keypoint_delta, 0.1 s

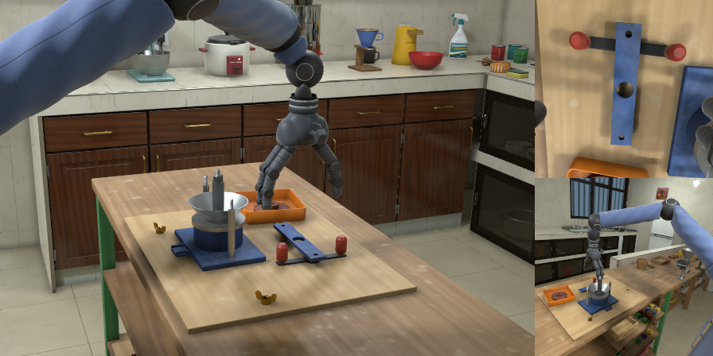R 80 476 1390, 0 100 0, -92 0 -39, 147, tips 0 -86 176, 15 84 178, -15 84 178. Base. Camera 616, 1 30 95, 100 -2 0

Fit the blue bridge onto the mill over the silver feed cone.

R499507500484501494517501508t500511500i500489500m500489500 B500500500
